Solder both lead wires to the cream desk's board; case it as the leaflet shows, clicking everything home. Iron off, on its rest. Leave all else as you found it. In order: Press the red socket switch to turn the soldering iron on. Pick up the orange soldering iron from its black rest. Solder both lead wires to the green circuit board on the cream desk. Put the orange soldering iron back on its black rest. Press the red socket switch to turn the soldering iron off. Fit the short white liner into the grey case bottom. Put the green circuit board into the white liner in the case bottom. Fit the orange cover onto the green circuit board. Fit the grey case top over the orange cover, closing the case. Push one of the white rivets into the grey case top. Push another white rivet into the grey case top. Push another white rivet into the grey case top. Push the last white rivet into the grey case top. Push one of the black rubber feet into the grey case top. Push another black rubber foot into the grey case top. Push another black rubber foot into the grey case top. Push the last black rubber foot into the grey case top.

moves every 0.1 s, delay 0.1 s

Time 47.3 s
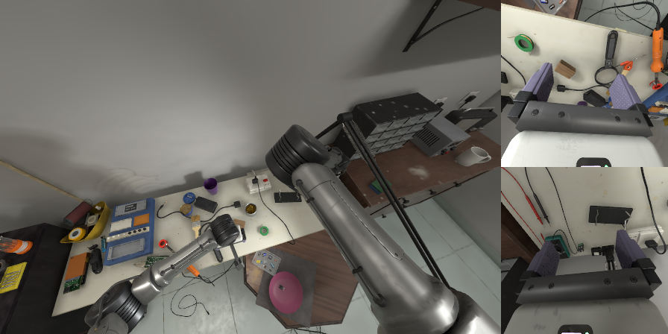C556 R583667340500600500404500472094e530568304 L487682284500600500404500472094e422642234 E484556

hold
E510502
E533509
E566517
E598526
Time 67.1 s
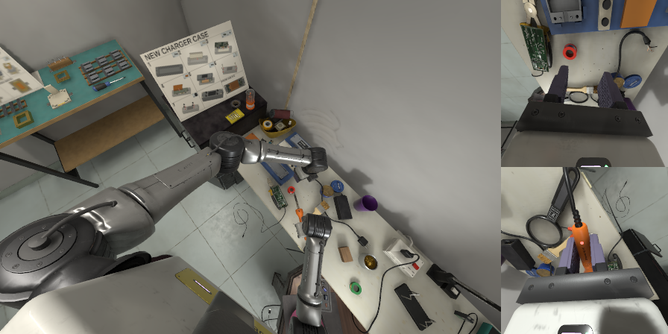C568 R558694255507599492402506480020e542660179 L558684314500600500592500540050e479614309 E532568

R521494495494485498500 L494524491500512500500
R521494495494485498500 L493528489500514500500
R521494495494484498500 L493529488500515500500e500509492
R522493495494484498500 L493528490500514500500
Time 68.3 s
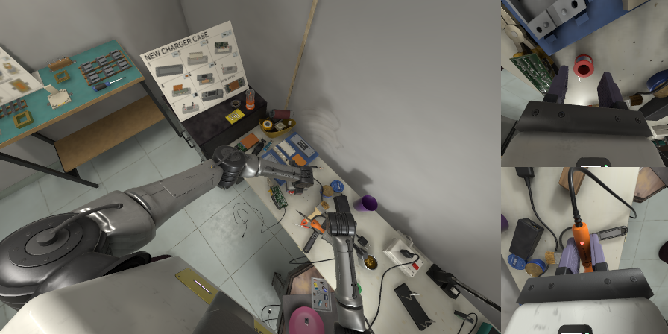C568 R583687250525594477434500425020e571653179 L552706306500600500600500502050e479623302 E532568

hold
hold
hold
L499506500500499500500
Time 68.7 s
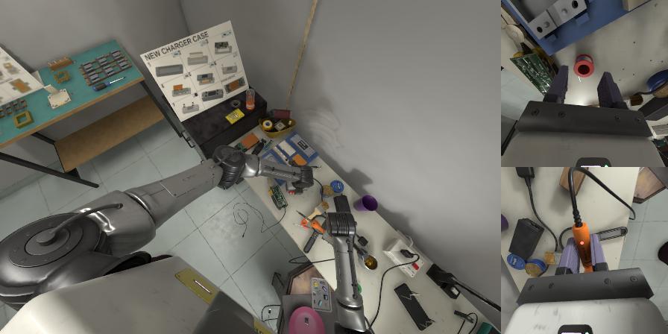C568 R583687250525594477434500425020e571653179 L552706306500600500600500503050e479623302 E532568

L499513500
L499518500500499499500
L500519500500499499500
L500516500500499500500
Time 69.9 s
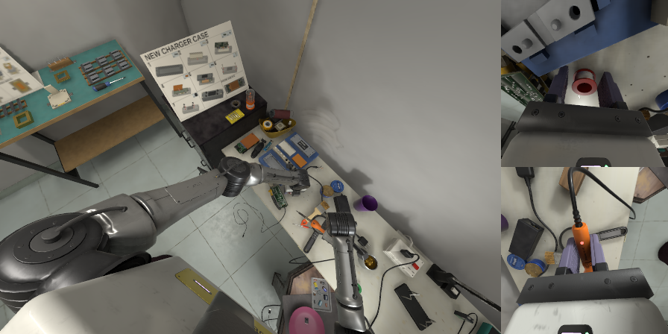C568 R583687250525594477434500425020e571653179 L552717306500600500600500505048e483627294 E532568

L500500500500500500461
hold
hold
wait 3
L500493500
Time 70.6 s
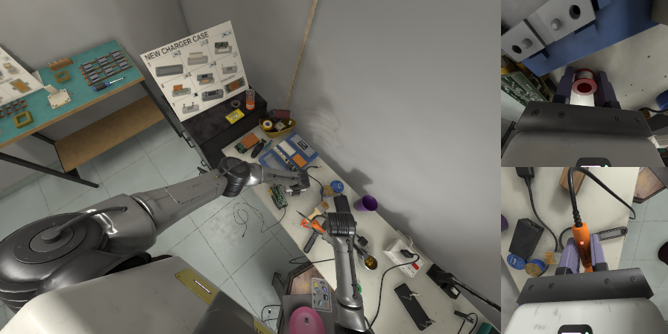C568 R583687250525594477434500425020e571653179 L552717306500600500600500505035e483627294 E532568

L500485500
L500475501502502499500
L499469499505504499500
L498472497509507498500
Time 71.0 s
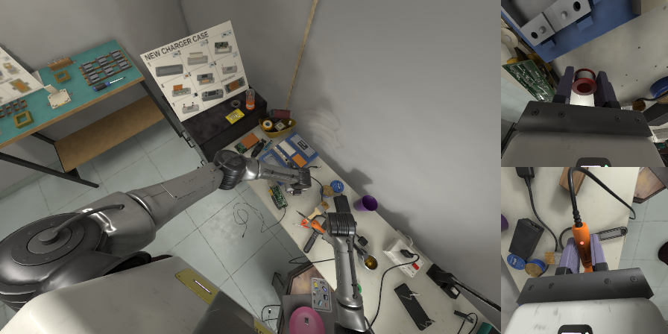C568 R583687250525594477434500425020e571653179 L552709306501600503600499503035e480625299 E532568

L498481496512509496500e490489517
L498489495514510495500e493491513
L498493495514510495500
L499495495514510496500
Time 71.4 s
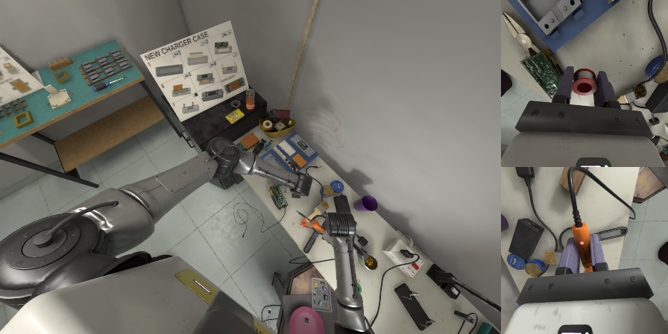C568 R583687250525594477434500425020e571653179 L551701304509597521599494488035e475621307 E532568

L498497496514510496500
L499497495514510495500
L498497495515510495500
R497502503 L499497495515510496500
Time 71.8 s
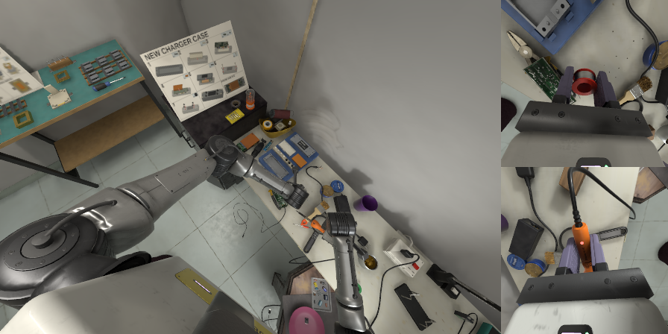C568 R583687250525594477434500425020e571653179 L550699302520590539596491472035e473620309 E532568

R493504505 L499497495514511496500
R490506508 L499496495514511496500
R488507509 L497496495515510496500
R487507510 L498497494514510495500
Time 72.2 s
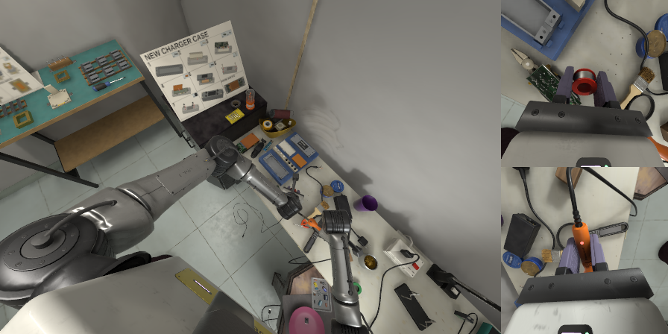C568 R580689252525594477434500425020e569654181 L549698300532578554589494455035e473620309 E532568

R488507510 L498499493514510495500
R489506509 L496503491512509496500
R492505506 L495506490510507497500
R495503503 L495509491
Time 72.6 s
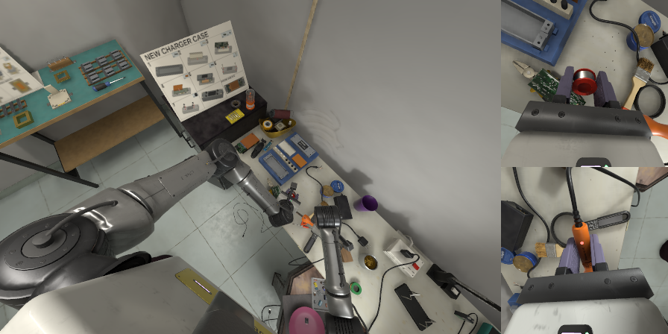C568 R575692256525594477434500425020e566655185 L548698296545564562582499442035e472622307 E532568

L495509493502501500500
L498505497
L499502499
hold
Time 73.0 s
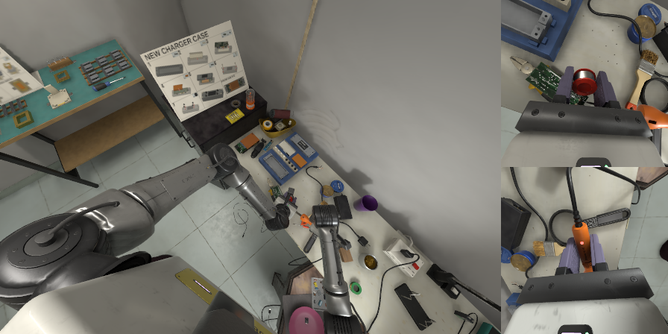C568 R574692256525594477434500425020e565655186 L546701294547562563580500441035e472625305 E532568

hold
L500500500
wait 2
R499502500 L501501500
R497503501 L502502499
R497504501 L501503498
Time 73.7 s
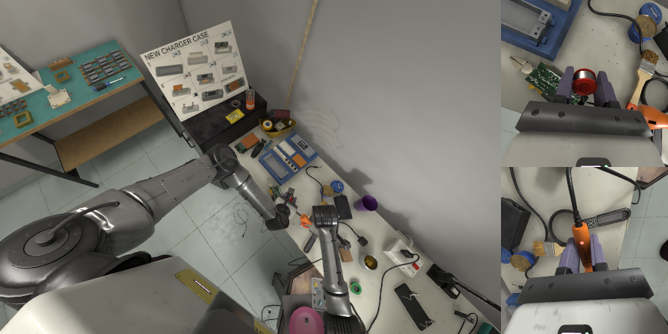C568 R574693256525594477434500425020e565655185 L547701294547562563580500441035e472625305 E532568

R498504500 L501503499
R499502500
hold
hold
R500500500
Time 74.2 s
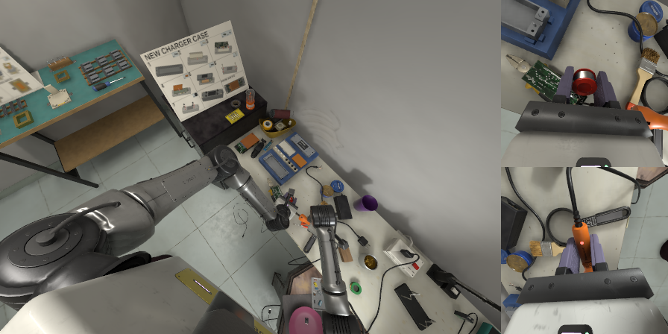C568 R573694257525594477434500425020e564655186 L547702294547562563580500441035e473626304 E532568

R500500500
hold
hold
hold
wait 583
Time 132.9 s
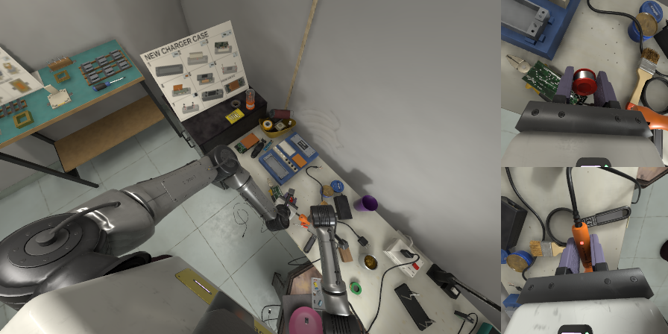C568 R573694257525594477434500425020e564655186 L547702294547562563580500441035e473626304 E532568

hold
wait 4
R500501501
R501503501
R501504501
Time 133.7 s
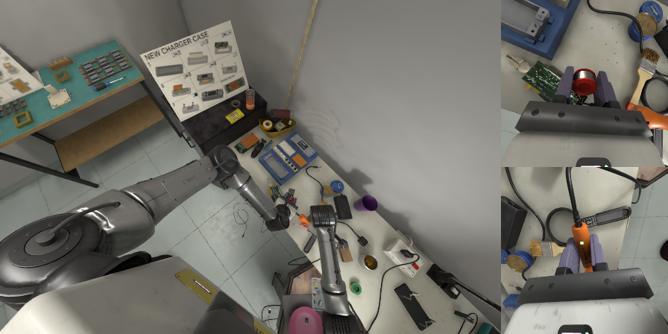C568 R573695257525594477434500425020e564655186 L547702294547562563580500441035e473626304 E532568

R501503501
hold
R500501500
L499501500
L499503500
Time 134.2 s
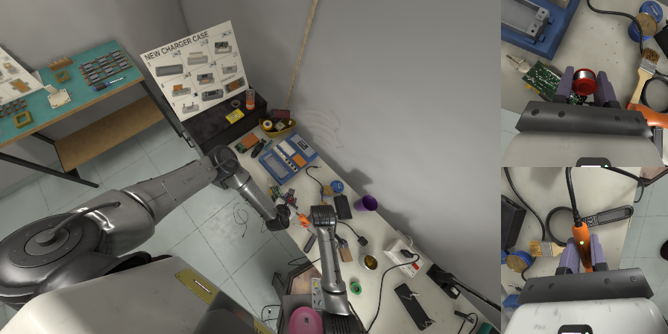C568 R573696257525594478434500425020e564655186 L547702294547562563580500441035e473626304 E532568

L499504500
L499503500
hold
hold
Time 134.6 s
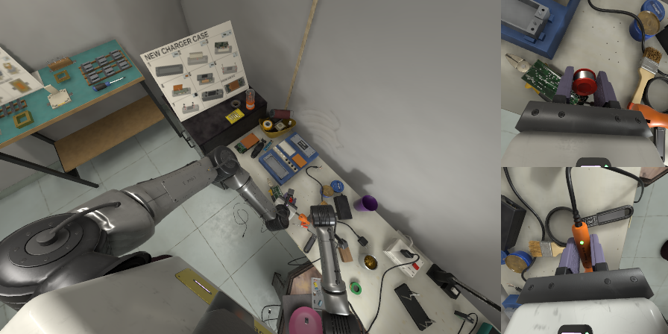C568 R573696257525594478434500425020e564655186 L547703294547562563580500441035e472626304 E532568

hold
hold
hold
hold
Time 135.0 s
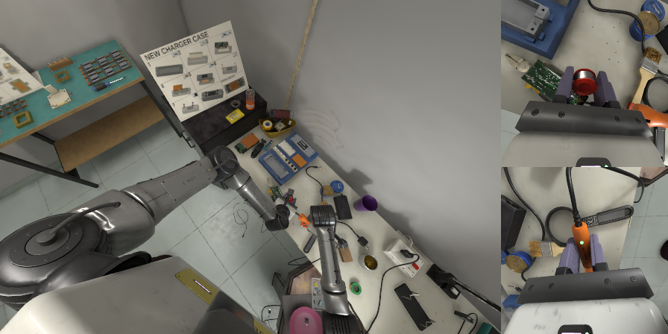C568 R573696257525594478434500425020e564655186 L547703294547562563580500441035e472626304 E532568

hold
hold
hold
hold
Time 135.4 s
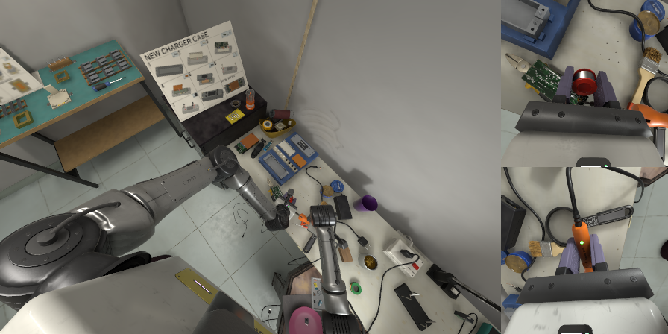C568 R573696257525594478434500425020e564655186 L547703294547562563580500441035e472626304 E532568

hold
hold
hold
hold
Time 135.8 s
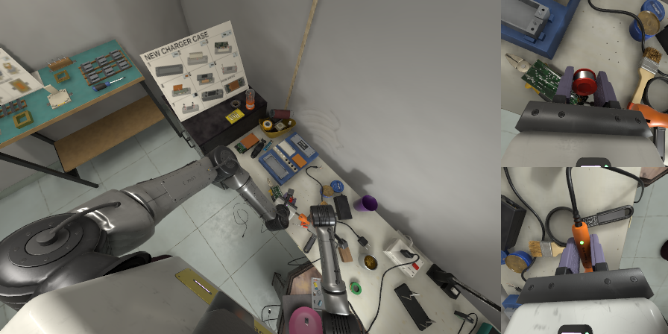C568 R573696257525594478434500425020e564655186 L547703294547562563580500441035e472626304 E532568

hold
hold
hold
hold
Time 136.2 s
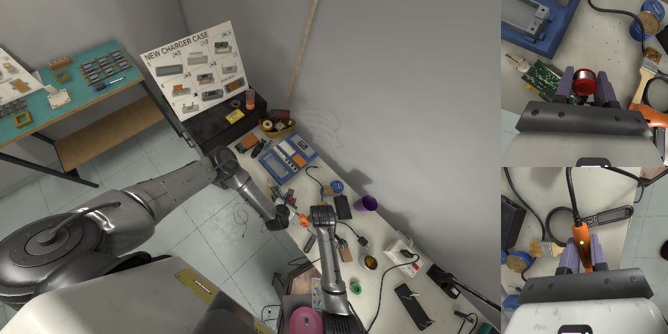C568 R573696257525594478434500425020e564655186 L547703294547562563580500441035e472626304 E532568

hold
L499500500
L499498500
L500496500
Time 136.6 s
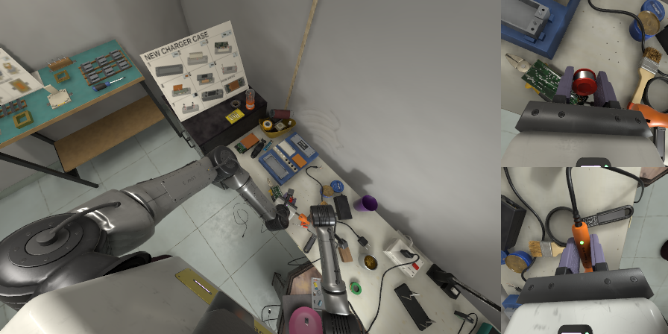C568 R573696257525594478434500425020e564655186 L546703294547562563580500441035e472626304 E532568

L501495500
hold
hold
hold
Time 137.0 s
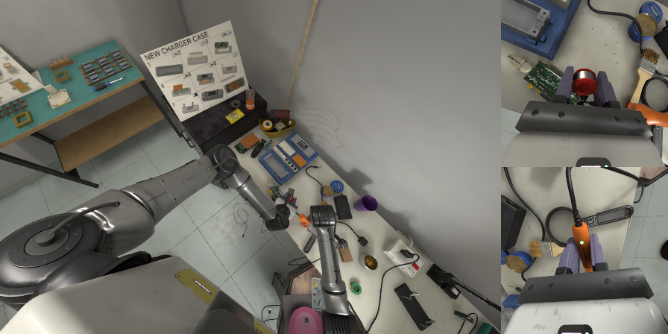C568 R573696257525594478434500425020e564655186 L546702294547562563580500441035e472625304 E532568

R500496500
R499493500
R497494499 L498500499
R494497497 L495500498
R493500497 L494501497
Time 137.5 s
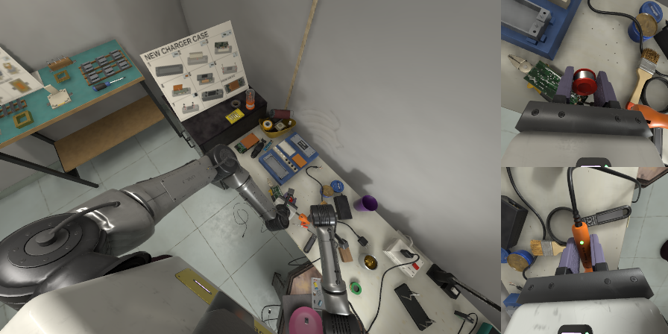C568 R573694257525594477434500425020e564655186 L546702293547562563580500441035e472625304 E532568

R495502498 L495502498
L498501499
hold
R500500500
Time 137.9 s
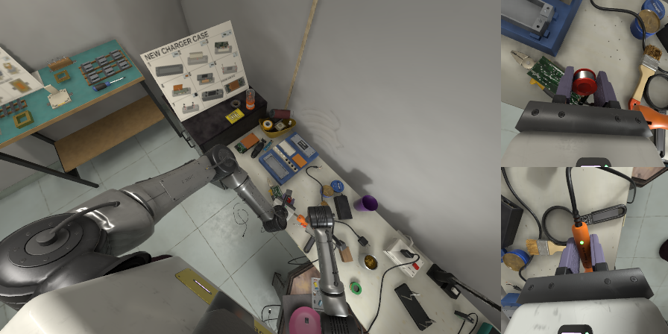C568 R571694256525594477434500425020e563656185 L544702293547562563580500440035e471626305 E532568

hold
hold
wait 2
R500502500
R501503500
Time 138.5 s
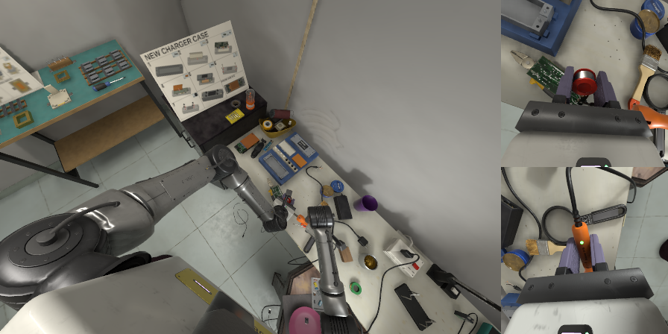C568 R571694256525594477434500425020e563656185 L544702292547562563580500441035e471626305 E532568

R501504500
R501503501
R500502501
hold
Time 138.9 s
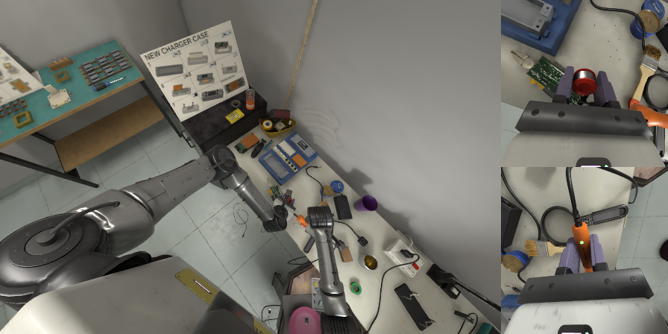C568 R571696256525594477434500425020e563656185 L544702292547562563580500441035e471626305 E532568

L499501500
L499503500
L499504500
L499503500
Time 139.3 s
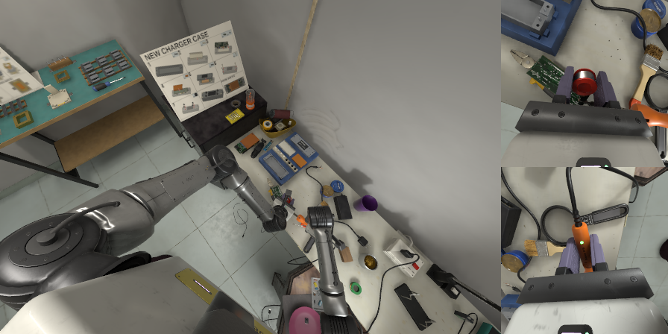C568 R571696256525594478434500425020e563656185 L544703293547562563580500441035e471626304 E532568

hold
hold
hold
hold
hold
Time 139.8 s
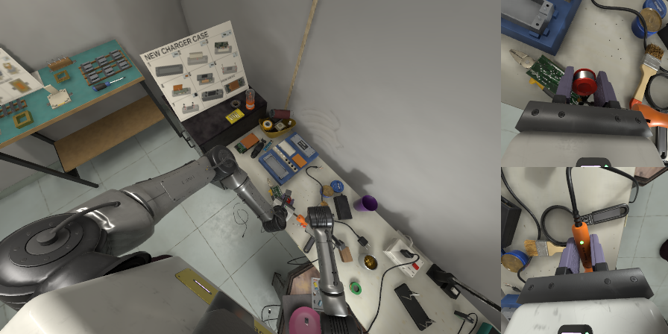C568 R571696256525594478434500425020e563656185 L544703293547562563580500441035e471627304 E532568

hold
hold
hold
hold
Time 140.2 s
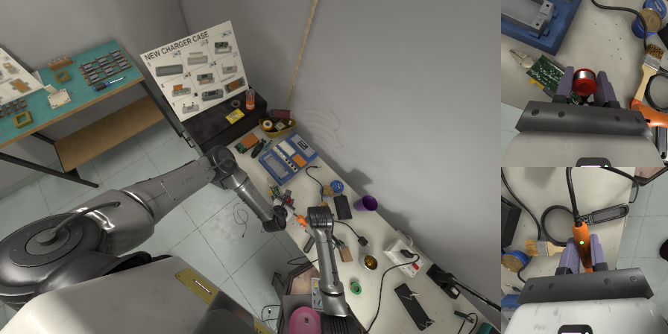C568 R571696256525594478434500425020e563656185 L544703293547562563580500441035e471627304 E532568

hold
hold
hold
hold
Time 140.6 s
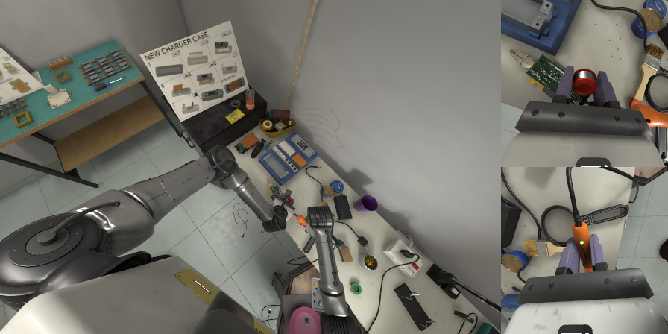C568 R571696256525594478434500425020e563656185 L544703293547562563580500441035e471627304 E532568

hold
hold
hold
hold
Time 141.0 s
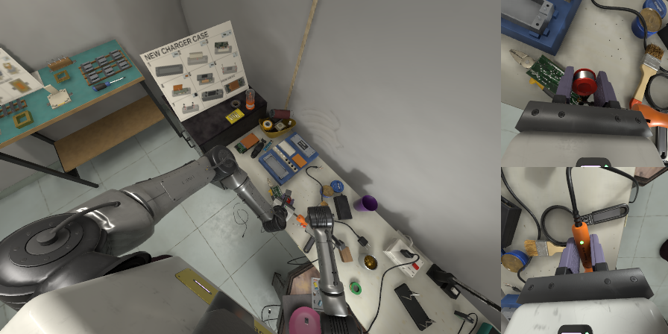C568 R571696256525594478434500425020e563656185 L544703293547562563580500441035e471627304 E532568

hold
hold
L499500500e503497501
L499498500
